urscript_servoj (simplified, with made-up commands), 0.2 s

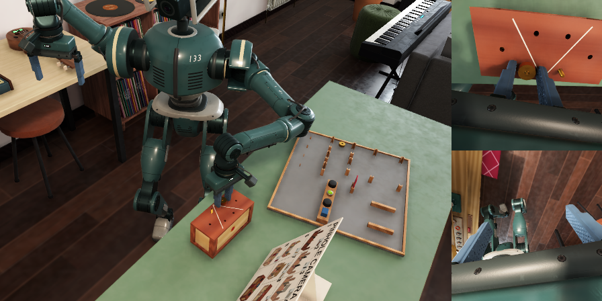R joints -18 139 42 92 -42 100 -148, 393 -276 395, 0 0 -100, 0 -100 0, 110. L joints 81 41 -76 90 -97 98 -84, 511 215 108, 0 0 -100, 75 -66 0, 31. Torso joints 335. Base. Camera 1289 248 976, -76 -4 -65, -11 99 7
right: servoj([-0.3071, 2.4311, 0.7317, 1.5993, -0.7399, 1.7411, -2.5797])
right: rq_move(0)
left: servoj([1.4110, 0.7207, -1.3186, 1.5627, -1.6911, 1.7144, -1.4684])
left: rq_move(183)
set_torso([0.335])
set_base([0.000, 0.000, 0.0000])

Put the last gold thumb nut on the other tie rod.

left: servoj([1.4354, 0.7225, -1.3071, 1.5679, -1.6726, 1.7426, -1.4636])
